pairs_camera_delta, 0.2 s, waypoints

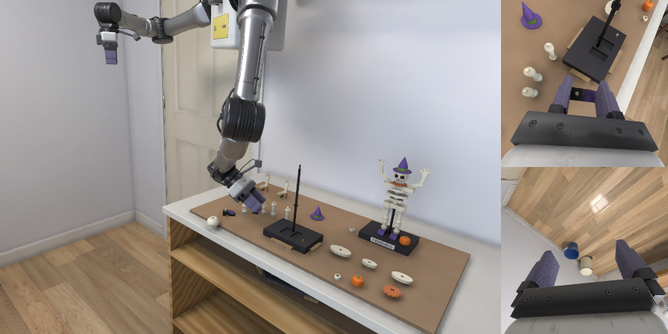R -548 -420 1313, -5 95 32, 33 32 -89, 94. L 26 123 1118, 71 70 -3, -32 29 -90, 40. Base. Camera 1366, 5 -95 -32

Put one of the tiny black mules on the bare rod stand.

R: position x=+0 y=+0 z=+0 | L: position x=+31 y=+10 z=-19 rotation rx=-0.5 ry=+8.5 rz=+2.8 grip=-10 | base forward=+0 left=+0 turn_left=+0.0
